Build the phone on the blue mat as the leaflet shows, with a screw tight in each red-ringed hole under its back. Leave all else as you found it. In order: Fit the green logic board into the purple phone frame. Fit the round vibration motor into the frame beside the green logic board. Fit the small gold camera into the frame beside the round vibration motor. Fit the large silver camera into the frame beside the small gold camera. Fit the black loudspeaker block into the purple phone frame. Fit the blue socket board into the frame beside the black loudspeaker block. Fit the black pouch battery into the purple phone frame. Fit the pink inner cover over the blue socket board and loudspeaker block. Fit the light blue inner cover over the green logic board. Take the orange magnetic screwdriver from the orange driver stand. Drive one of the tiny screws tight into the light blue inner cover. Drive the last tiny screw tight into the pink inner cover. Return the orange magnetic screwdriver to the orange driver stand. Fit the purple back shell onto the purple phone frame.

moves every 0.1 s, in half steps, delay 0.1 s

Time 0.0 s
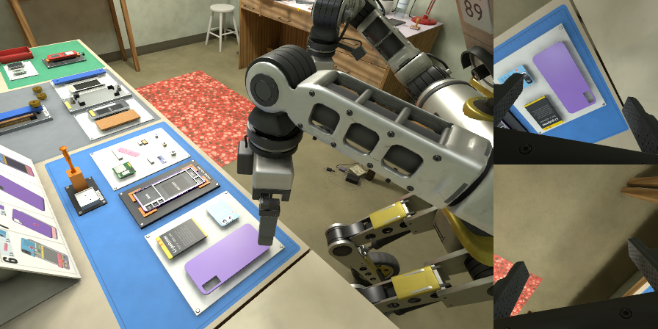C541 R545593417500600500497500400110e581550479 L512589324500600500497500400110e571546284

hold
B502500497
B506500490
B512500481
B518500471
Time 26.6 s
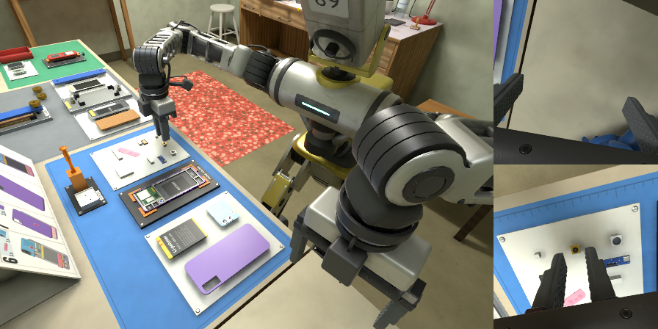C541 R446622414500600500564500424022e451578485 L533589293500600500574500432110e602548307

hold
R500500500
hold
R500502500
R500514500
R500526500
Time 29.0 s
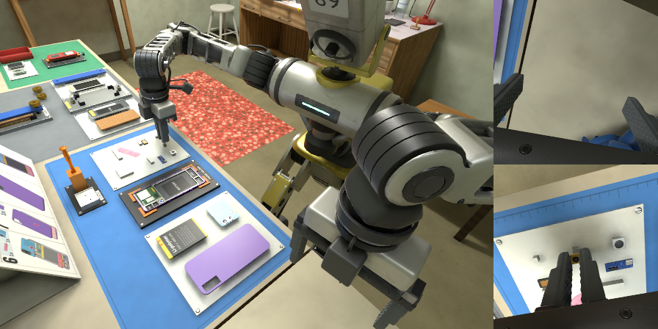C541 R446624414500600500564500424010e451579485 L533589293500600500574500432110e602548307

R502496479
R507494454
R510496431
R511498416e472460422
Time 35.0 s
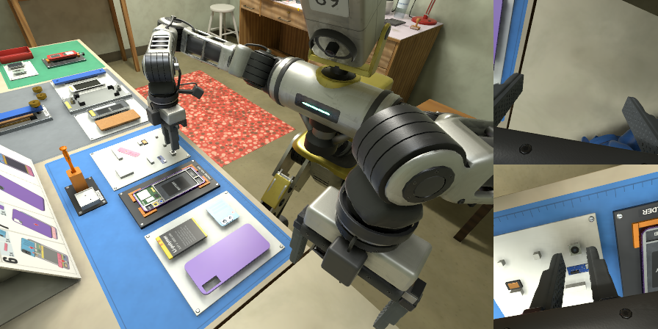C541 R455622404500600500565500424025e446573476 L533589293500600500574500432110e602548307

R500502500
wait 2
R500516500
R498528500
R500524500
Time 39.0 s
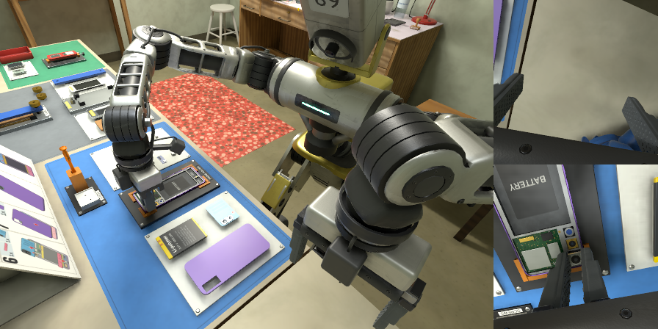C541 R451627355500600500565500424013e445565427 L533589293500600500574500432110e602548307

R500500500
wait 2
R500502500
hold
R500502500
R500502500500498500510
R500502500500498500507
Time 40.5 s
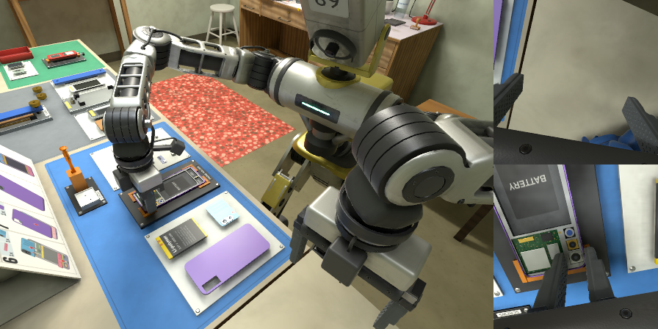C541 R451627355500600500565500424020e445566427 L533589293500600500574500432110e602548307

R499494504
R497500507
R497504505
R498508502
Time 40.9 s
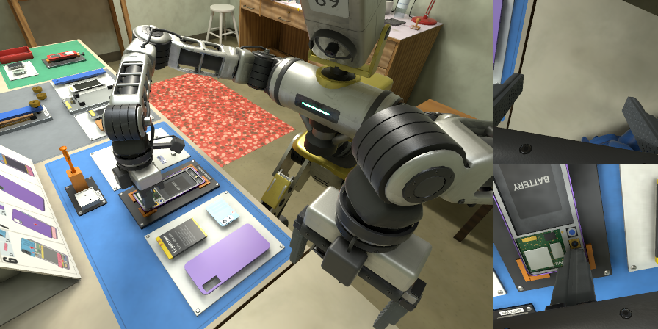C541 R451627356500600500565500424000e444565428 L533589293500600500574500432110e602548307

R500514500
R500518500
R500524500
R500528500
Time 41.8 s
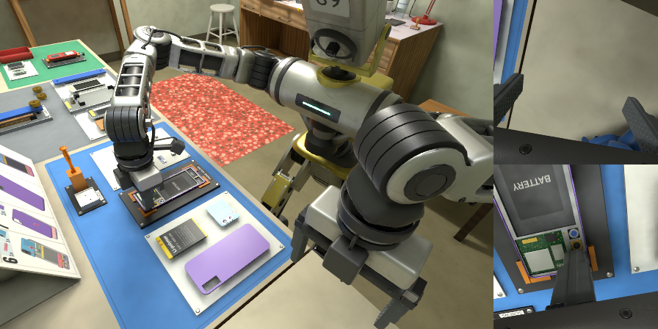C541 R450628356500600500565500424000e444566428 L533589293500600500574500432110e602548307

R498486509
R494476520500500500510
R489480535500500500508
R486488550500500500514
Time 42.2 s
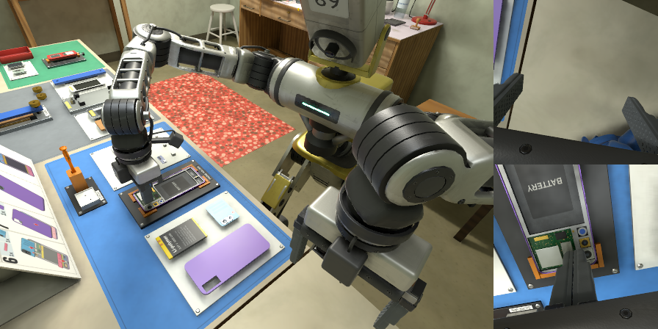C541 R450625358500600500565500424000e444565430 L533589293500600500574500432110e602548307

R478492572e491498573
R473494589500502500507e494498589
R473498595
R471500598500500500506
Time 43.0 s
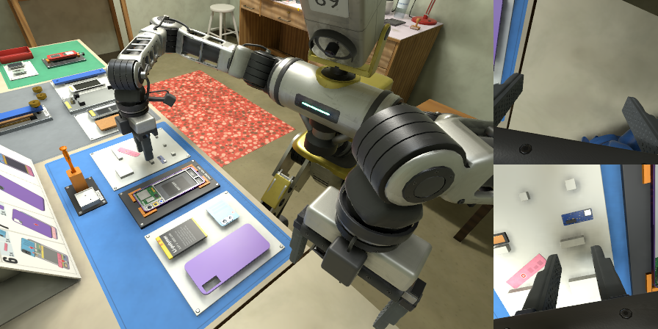C541 R438623398500600500565500424034e444570467 L533589293500600500574500432110e602548307

R476500582
R480500570
R484504550
R490506533
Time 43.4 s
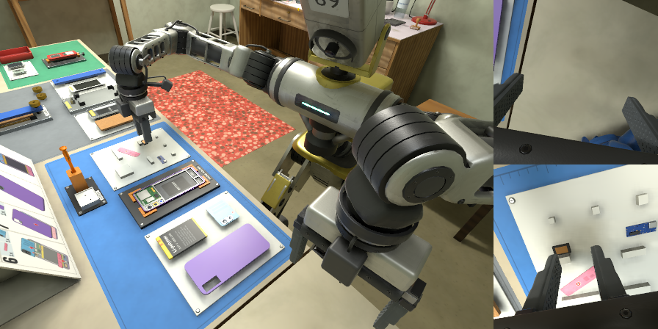C541 R433623415500600500565500424034e449578483 L533589293500600500574500432110e602548307

R495508517
R497508505
hold
hold
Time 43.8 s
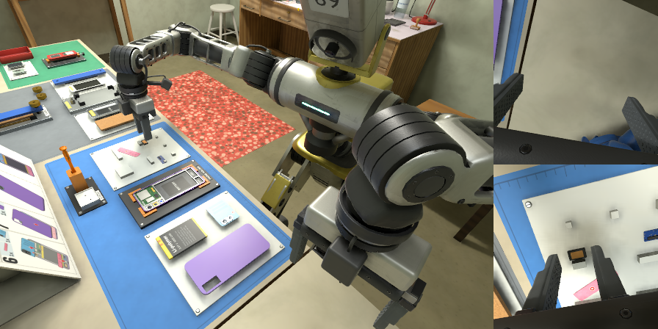C541 R432624418500600500565500424034e451580487 L533589293500600500574500432110e602548307

hold
R502510500
R500518500
R500522500
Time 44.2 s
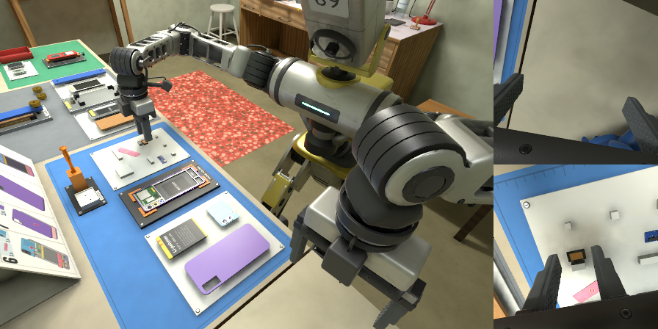C541 R432625418500600500565500424034e451580487 L533589293500600500574500432110e602548307

R500520500
R500514500
R500508502
R500504500
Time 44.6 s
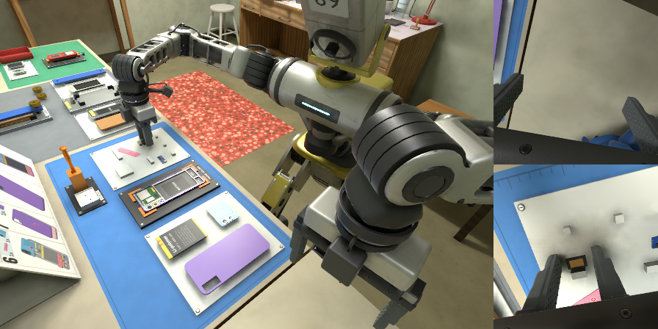C541 R432630418500600500565500424034e451581487 L533589293500600500574500432110e602548307

hold
hold
R500500500500500500484
hold
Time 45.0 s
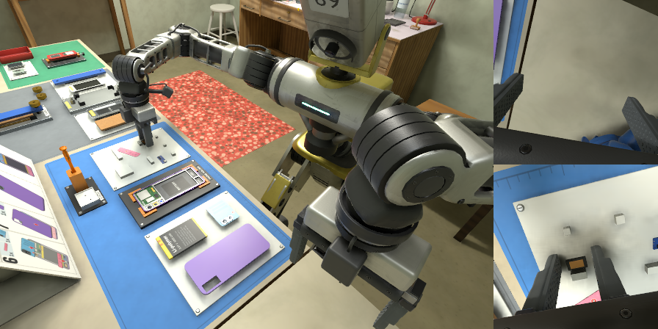C541 R432630418500600500565500424034e451581487 L533589293500600500574500432110e602548307

hold
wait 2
R500496500
R500490500
R500480500
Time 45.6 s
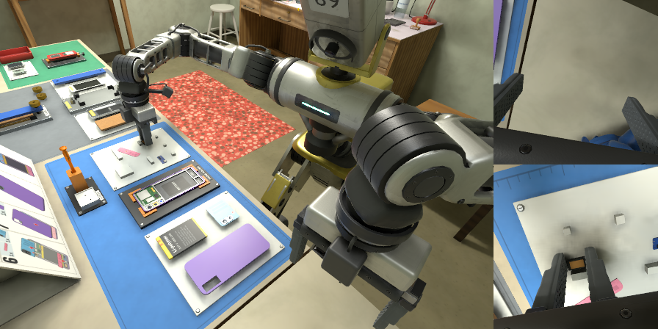C541 R432630418500600500565500424022e451581487 L533589293500600500574500432110e602548307

R500474500
R500480500
R500490500
R500496500
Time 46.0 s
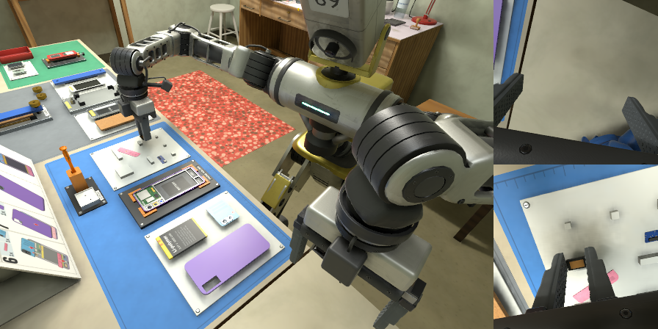C541 R432625418500600500565500424022e451580487 L533589293500600500574500432110e602548307

hold
hold
R518494486
R536490468
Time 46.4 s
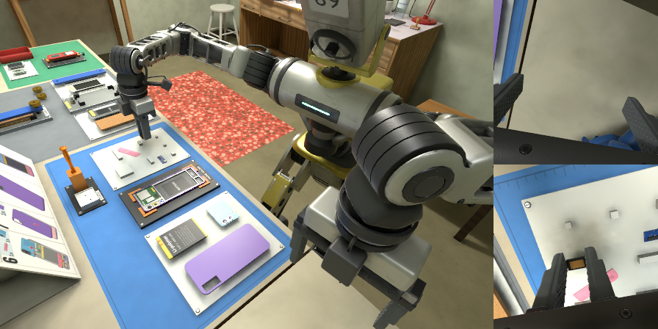C541 R432625418500600500565500424022e451580487 L533589293500600500574500432110e602548307

R554494452e483476467
R566500442e481464457
R573500436e479464447
R573500436
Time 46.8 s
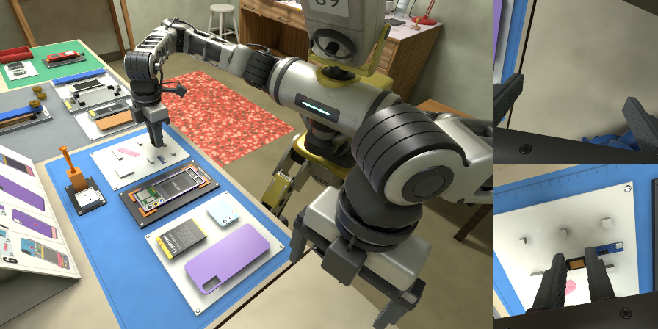C541 R445624407500600501565501424022e448575480 L533589293500600500574500432110e602548307

R573500438
R573500436
R573500436
R573502438e493466418
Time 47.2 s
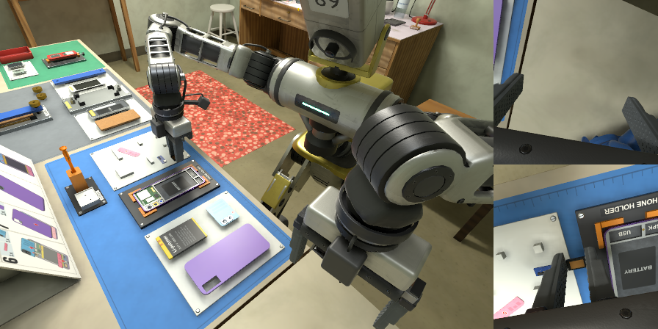C541 R461623392500600501565501424022e443568464 L533589293500600500574500432110e602548307

R564506446e500470420
R552506455e503480434
R536508466
R524510477
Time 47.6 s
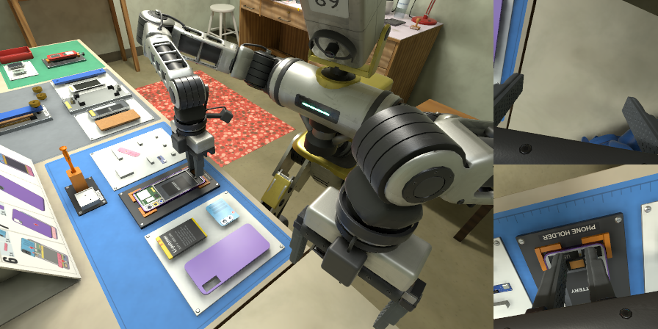C541 R475625381500600501565500424022e443562447 L533589293500600500574500432110e602548307

R512510489
R504508497
R500504500
hold
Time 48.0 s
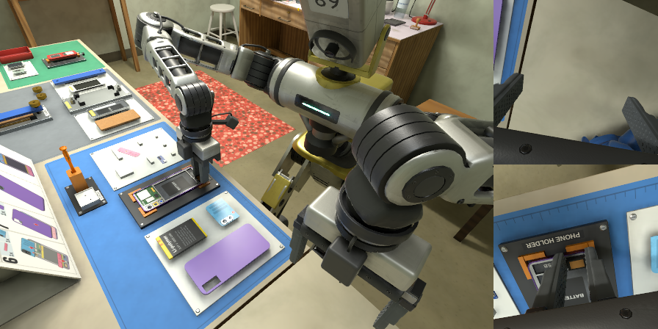C541 R477627379500600500565500424022e443562442 L533589293500600500574500432110e602548307

hold
R498502500
hold
R500502500
R500502500500500500510
R500502500500500500507
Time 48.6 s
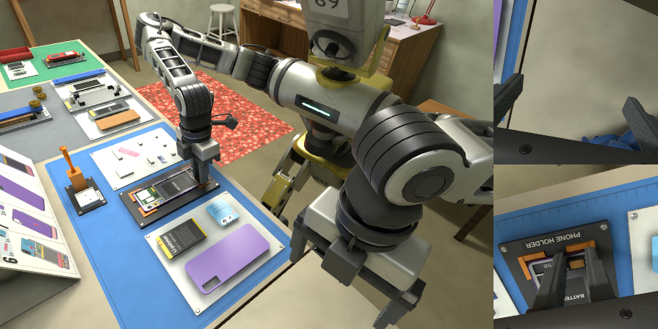C541 R477627379500600500565500424022e443562442 L533589293500600500574500432110e602548307

hold
hold
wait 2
R500498500
R498494498500500500472
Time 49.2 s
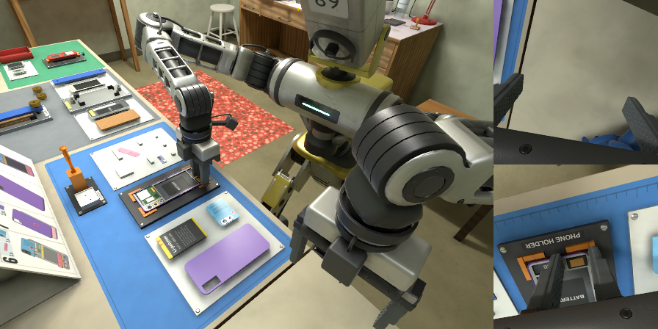C541 R477627379500600500565500424029e443562442 L533589293500600500574500432110e602548307

R493496493
R488500490
R493504493
R498508498
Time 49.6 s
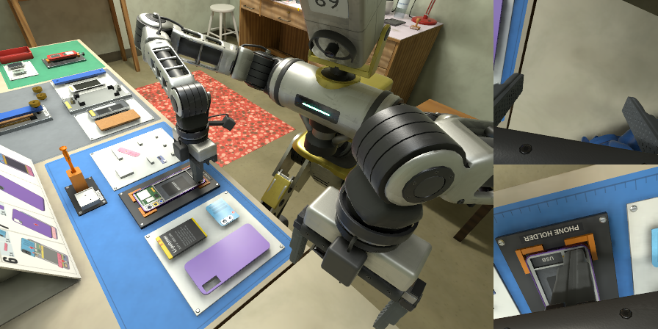C541 R475627378500600500565500424000e443562442 L533589293500600500574500432110e602548307

R500514500
R500518500
R500522500
R500528500
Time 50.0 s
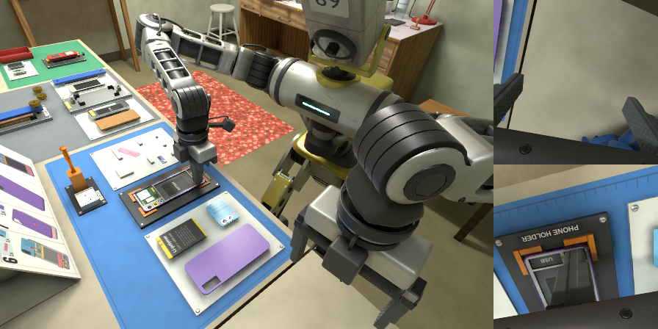C541 R475628377500600500565500424000e443563441 L533589293500600500574500432110e602548307

R500530500
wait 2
R500514500
R498498500
R491486506
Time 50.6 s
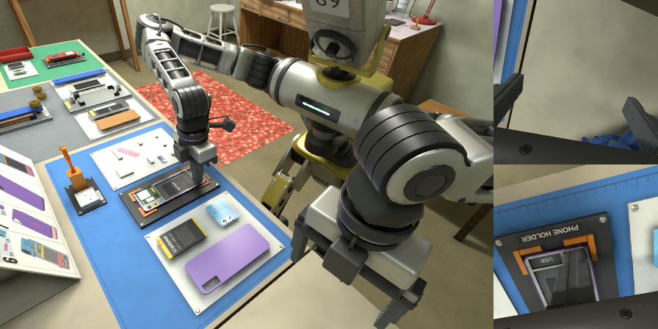C541 R475628377499600500565500424000e443563441 L533589293500600500574500432110e602548307

R484476511498500500513
R475480519e501492535
R467488527500500500515
R453492538
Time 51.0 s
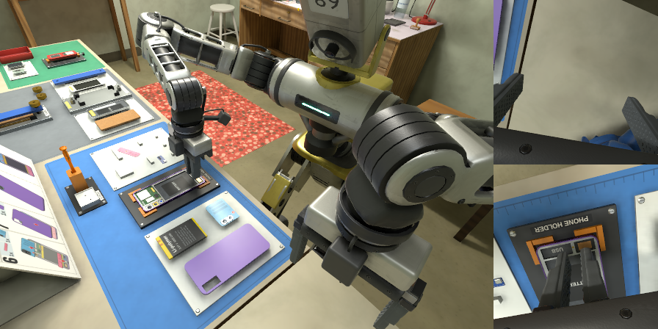C541 R472624380500600500565500424013e443562446 L533589293500600500574500432110e602548307

R440496547500500500514
R435498550
R437500550502500500506
R444500544
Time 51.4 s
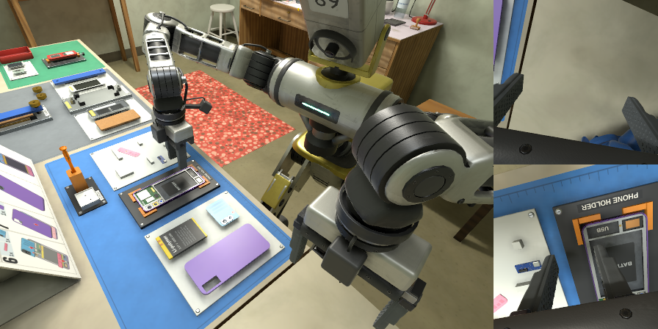C541 R459623390500600499565499424041e443567460 L533589293500600500574500432110e602548307

R454502536
R467504527e508506529
R477506517
R489506508
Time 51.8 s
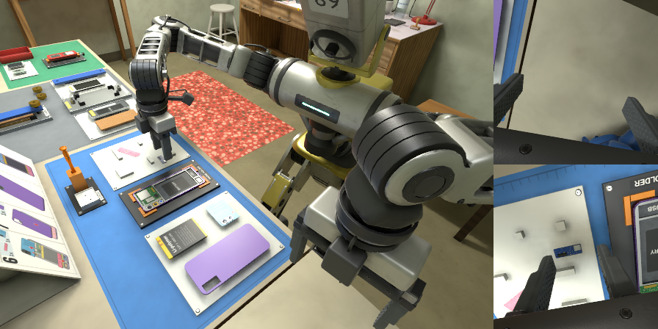C541 R449623398501600500565500424047e445570470 L533589293500600500574500432110e602548307

R496508503
R500506500
hold
hold
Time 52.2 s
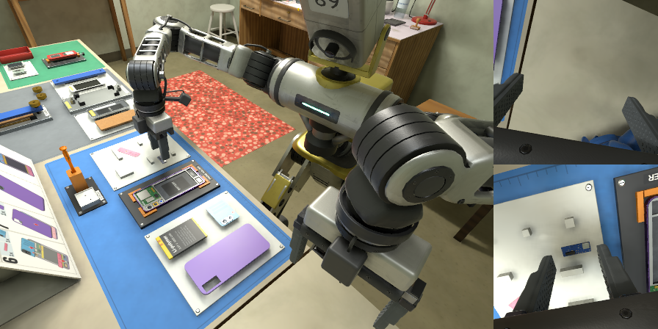C541 R447625399500600500565500424047e445571471 L533589293500600500574500432110e602548307

R502508500
R500518500
R500522500
R500522500
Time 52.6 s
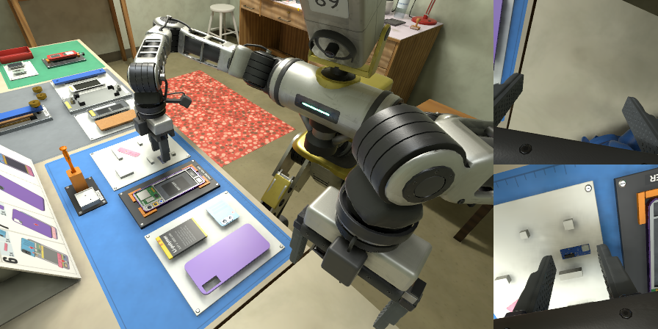C541 R448626399500600500565500424047e445572471 L533589293500600500574500432110e602548307

R500514500
R500508500
hold
hold
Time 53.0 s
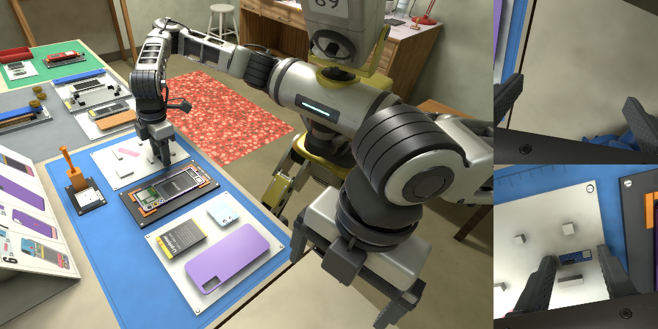C541 R448630399500600500565500424047e444573471 L533589293500600500574500432110e602548307

R500500500500500500484
hold
hold
hold
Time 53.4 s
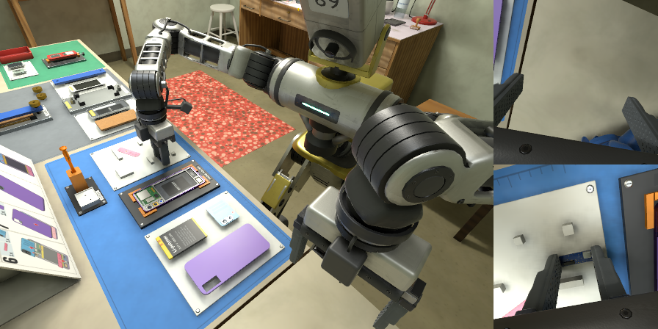C541 R448630399500600500565500424034e444573471 L533589293500600500574500432110e602548307

hold
R500496500
R500490500
R500480498
R500474500
R500480500
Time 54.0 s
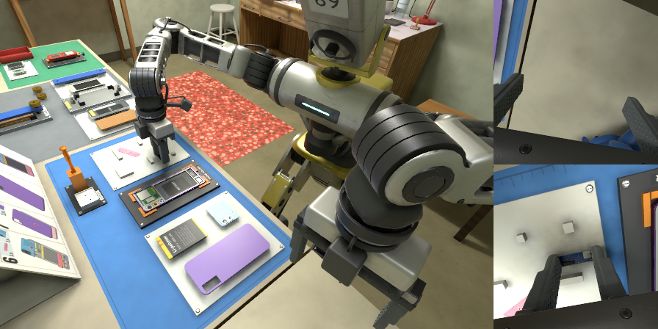C541 R448628399500600500565500424034e445572471 L533589293500600500574500432110e602548307

R500488500
hold
hold
hold
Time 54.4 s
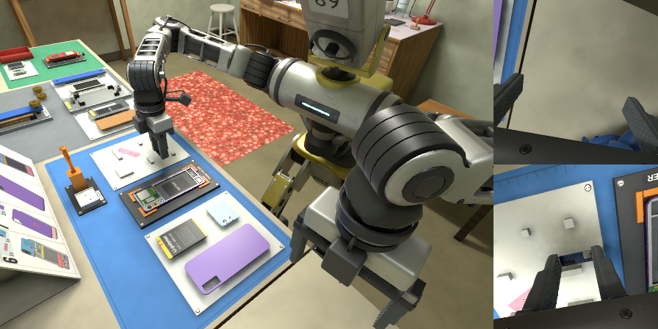C541 R448625399500600500565500424034e445571471 L533589293500600500574500432110e602548307

R518496488
R540492474
R561494461
R572498455e492470440
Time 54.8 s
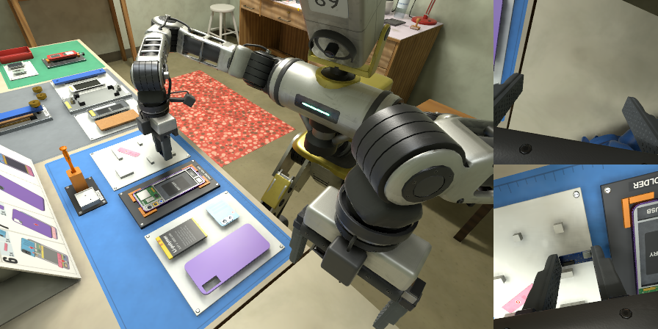C541 R452624396500600500565500424034e444570468 L533589293500600500574500432110e602548307

R570502455498500500500e496468440
R559506461
R541510473
R527512482
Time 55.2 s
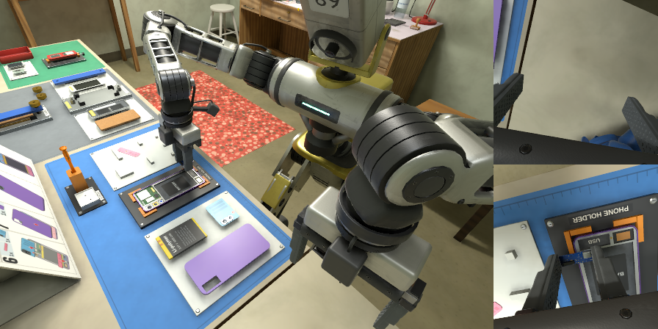C541 R465624388499600500565500424034e443564454 L533589293500600500574500432110e602548307

R514512491
R505510497
hold
hold
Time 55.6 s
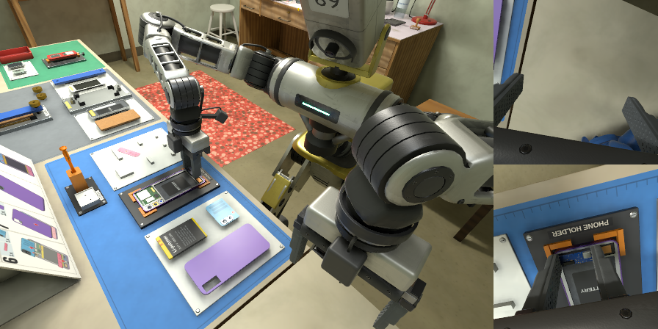C541 R471627384500600500565500424034e442564450 L533589293500600500574500432110e602548307

hold
R498502502
hold
R498502500500498500500
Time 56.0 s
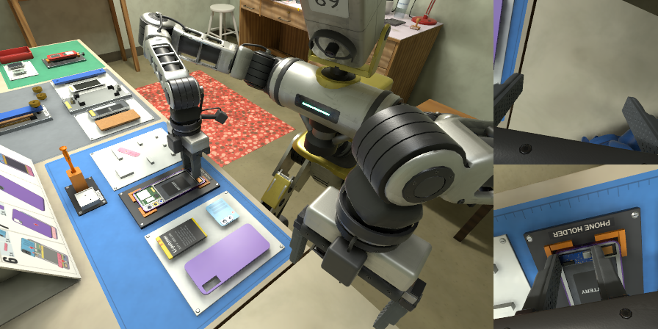C541 R470627384500600500565500424034e442564451 L533589293500600500574500432110e602548307

R498502500500498500510
R500502500500500500507
hold
hold
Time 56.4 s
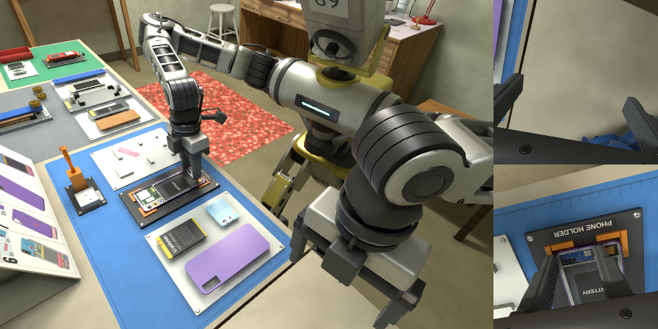C541 R470627384500600500565500424042e442564451 L533589293500600500574500432110e602548307

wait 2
R500498500
R500494500500500500460
R497496496
R495498495
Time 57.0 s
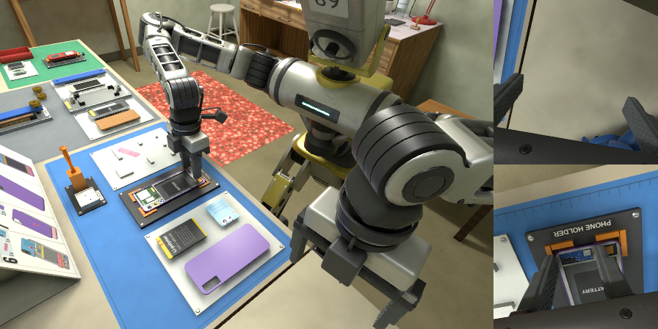C541 R470627384500600500565500424027e442564451 L533589293500600500574500432110e602548307

R497500496
R500502500
R500506500
R500508500
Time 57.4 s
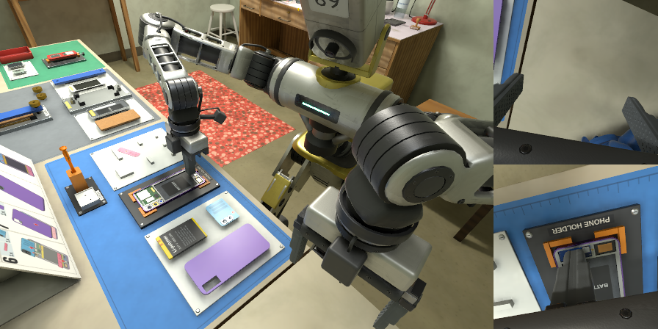C541 R470627384500600500565500424000e442564450 L533589293500600500574500432110e602548307

R500512500
R500518500
R500526500
R500530500
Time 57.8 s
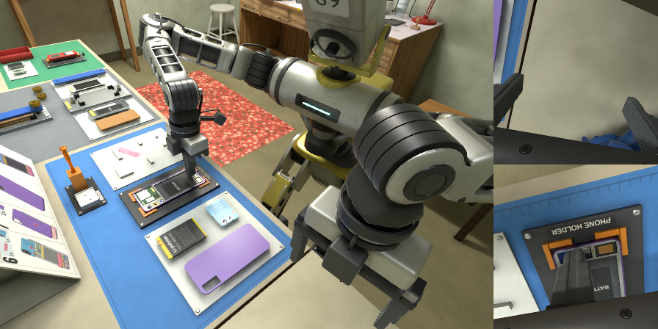C541 R470628384499600499565500424000e442565450 L533589293500600500574500432110e602548307

R500532500
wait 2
R500514500
R500498500
R500486490
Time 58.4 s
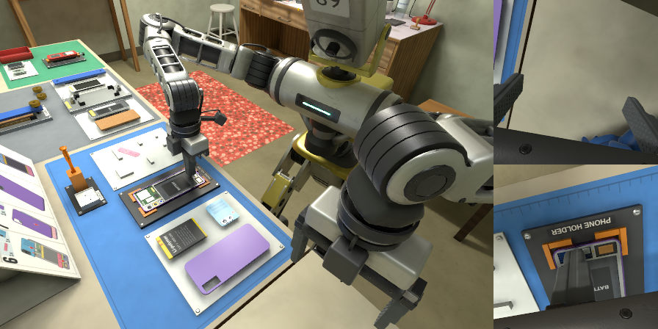C541 R470628384499600499565500424000e442565450 L533589293500600500574500432110e602548307

R502478479500500500517
R503480465
R503484453500500500519e507480454
R503492434e510482437
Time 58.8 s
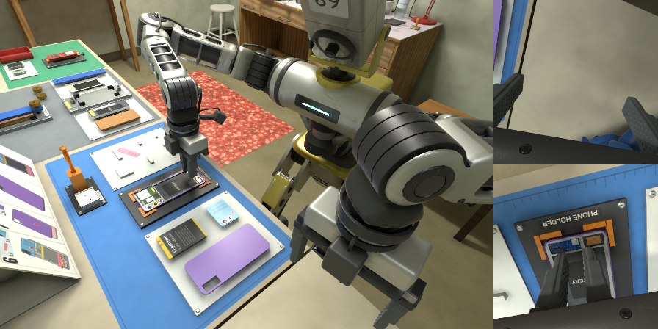C541 R470624379500600500565500424017e443563446 L533589293500600500574500432110e602548307

R504496418500502500517e514488420
R506500409
R506500409500502500517
R504498411
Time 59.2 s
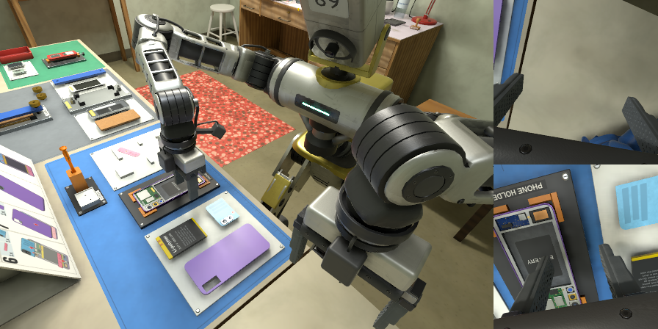C541 R471623362500600501564500423051e446560429 L533589293500600500574500432110e602548307

R505496413498500500504
R504496422
R503496434
R503496453498502500500
